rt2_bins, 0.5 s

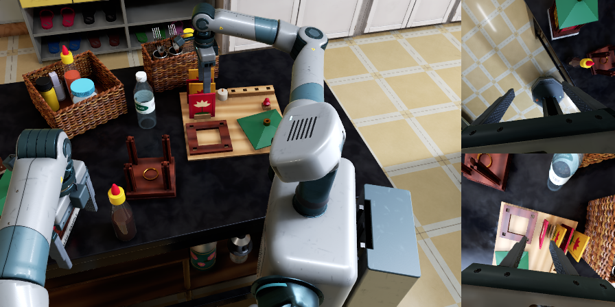R 406 -665 188, -1 1 -100, 42 -91 -1, 61. L 514 95 378, 0 0 -100, 0 -100 0, 128. Base. Camera 152 528 1188, 8 -66 -75, -99 -17 4

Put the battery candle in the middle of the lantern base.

0 103 47 114 129 129 140 134 128 128 128 128 128 128 0 128 128 128
